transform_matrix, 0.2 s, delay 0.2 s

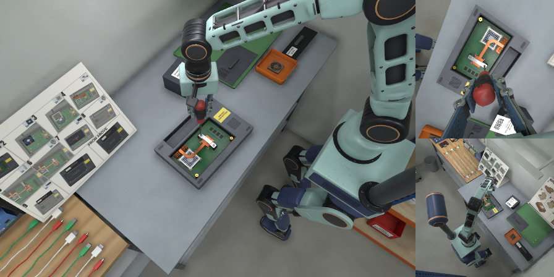R 465 237 186, 0 0 -100, 73 69 0, 31. Base. Camera 178 574 884, 27 -36 -89, -79 -61 0
matrix: -0.687 0.727 0.003 0.465 0.727 0.687 -0.005 0.237 -0.006 -0.001 -1.000 0.186; gripper: 0.031
base: 0.000 0.000 0.000

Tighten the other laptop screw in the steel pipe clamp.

matrix: 0.178 0.984 0.002 0.463 0.984 -0.178 -0.009 0.237 -0.009 0.003 -1.000 0.185; gripper: 0.000
